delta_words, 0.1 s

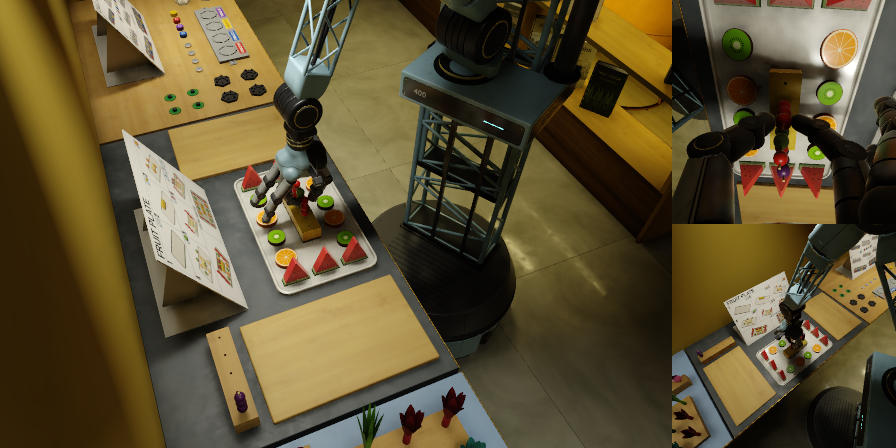R -76 1004 973, 1 100 2, -92 1 -39, 17, tips 0 -22 176, 30 106 170, 0 19 179, -30 114 166. Base. Camera 1129, 0 75 66, 100 0 0

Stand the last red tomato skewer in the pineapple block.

R up 3 open 1t500499500i500500500m500501500r500500500 B500500500
